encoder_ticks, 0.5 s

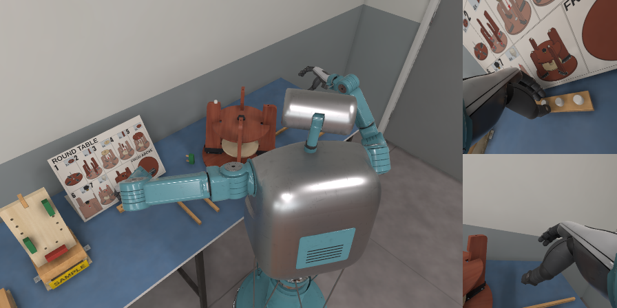R joints 57 35 -15 111 46 -69 40, 619 -200 379, 43 51 -74, 88 -5 47, 81, tips 15 -2 124, 21 95 126, 4 94 125. L joints 83 91 -110 94 39 -47 97, 390 635 33, 0 0 -100, -50 -87 0, 20, tips 15 -29 125, 21 -64 125, 4 -64 125. Torso joints 255. Base. Camera -607 409 1216, 70 -16 -70, -21 -98 2
2696,2448,1876,3313,2575,1258,2508,81,15,-2,124,21,95,126,4,94,125,2995,3079,792,3121,2490,1515,3151,20,15,-29,125,21,-64,125,4,-64,125,255,0,0,2048

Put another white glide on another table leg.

2698,2446,1875,3312,2573,1257,2509,81,15,-2,124,21,95,126,4,95,125,2985,3068,786,3109,2482,1528,3168,10,15,-35,125,21,-60,125,4,-59,125,255,0,0,2048
